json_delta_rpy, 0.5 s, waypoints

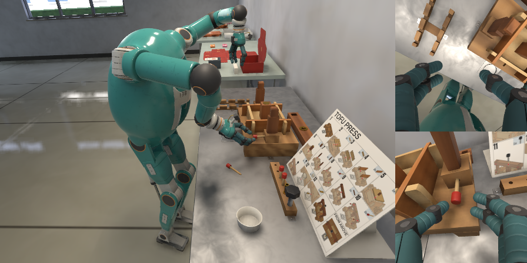R 449 -36 841, 78 39 -49, 32 -92 -22, 34, tips 0 -27 145, 12 26 147, -12 21 145. L 310 330 1068, 1 0 -100, 71 -70 0, 56, tips 0 37 146, 12 -36 147, -12 -36 146. Base. Camera 578 -969 1418, -32 80 -51, 94 35 -5

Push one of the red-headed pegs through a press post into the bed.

{"right": {"position": {"x": 19.9, "y": -14.5, "z": -11.5}, "rotation": {"roll": -0.2, "pitch": 0.4, "yaw": -0.1}, "grip": 0.33, "thumb": {"thumb_x": 0.0, "thumb_y": -1.0, "thumb_z": 0.0}, "index": {"index_x": 0.0, "index_y": 1.3, "index_z": -0.1}, "middle": {"middle_x": 0.0, "middle_y": 14.1, "middle_z": 2.0}}, "left": {"position": {"x": 0.3, "y": -0.2, "z": -0.1}, "grip": 0.45, "thumb": {"thumb_x": 0.0, "thumb_y": 0.8, "thumb_z": 0.0}, "index": {"index_x": 0.0, "index_y": -0.1, "index_z": 0.0}, "middle": {"middle_x": 0.0, "middle_y": 0.3, "middle_z": 0.0}}, "base": {"forward": 0.0, "left": 0.1, "turn_left": 0.0}}
